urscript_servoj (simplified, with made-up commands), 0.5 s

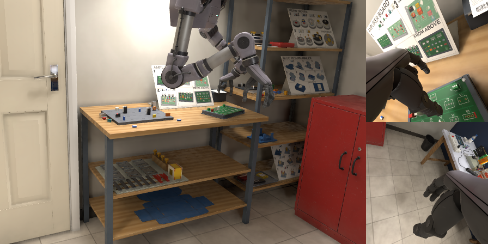R joints -15 3 140 0 -100 0, 313 -287 283, -21 -5 -98, 98 0 -21, 60, tips 15 9 125, 24 84 126, 5 84 125, -14 85 122, -36 84 110. L joints -35 59 80 56 -87 156, 72 662 122, -4 -13 -99, 97 -24 0, 47, tips 16 -4 126, 24 -88 124, 5 -44 74, -11 -40 66, -27 -38 59. Torso joints 659. Base. Camera 374 -1653 564, -23 93 -27, 97 25 6
right: servoj([-0.2612, 0.0510, 2.4425, -0.0046, -1.7454, 0.0006])
right: rq_move(96)
right: set_thumb([0.015, 0.009, 0.125])
right: set_index([0.024, 0.084, 0.126])
right: set_middle([0.005, 0.084, 0.125])
right: set_ring([-0.014, 0.085, 0.122])
right: set_little([-0.036, 0.084, 0.110])
left: servoj([-0.6135, 1.0217, 1.4048, 0.9798, -1.5268, 2.7232])
left: rq_move(131)
left: set_thumb([0.016, -0.004, 0.126])
left: set_index([0.024, -0.088, 0.124])
left: set_middle([0.005, -0.044, 0.074])
left: set_ring([-0.011, -0.040, 0.066])
left: set_little([-0.027, -0.038, 0.059])
set_torso([0.659])
set_base([0.000, 0.000, 0.0000])

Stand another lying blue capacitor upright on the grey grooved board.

right: servoj([-0.2607, 0.0451, 2.4422, -0.0087, -1.7446, -0.0036])
right: rq_move(95)
right: set_ring([-0.015, 0.086, 0.122])
left: servoj([-0.7082, 1.0094, 1.5488, 1.0554, -1.4578, 2.1927])
left: rq_move(185)
left: set_thumb([0.016, -0.016, 0.109])
left: set_index([0.023, -0.068, 0.110])
set_base([0.000, 0.000, -0.0001])
